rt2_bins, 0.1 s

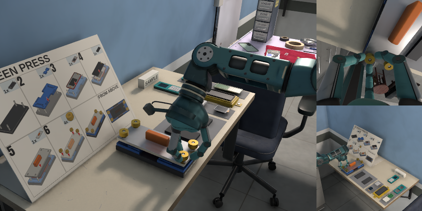R 471 181 903, 0 0 -100, 12 -99 0, 28, tips 0 -20 150, 21 12 151, -20 12 152. Base. Camera 81 675 1392, 61 -62 -49, -70 -71 3

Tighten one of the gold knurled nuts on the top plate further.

0 128 128 128 128 128 128 209 128 128 128 128 128 128 128 128 128 128 128 128
